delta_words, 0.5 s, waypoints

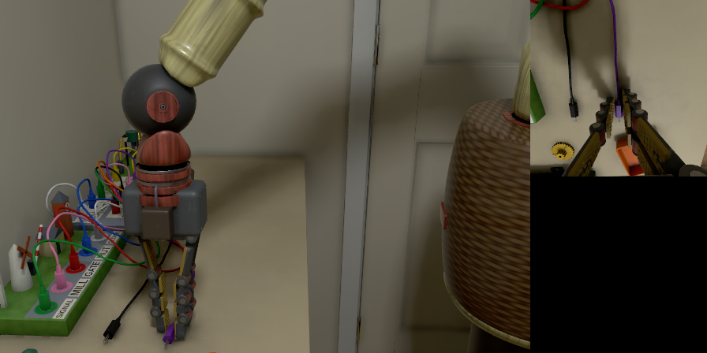R -123 412 564, -1 100 -8, 100 0 -8, 13. Base. Camera 433, 0 36 93, 100 1 0

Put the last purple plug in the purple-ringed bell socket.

R right 17 up 18 away 1 tipaway 0 close 13 B500500500
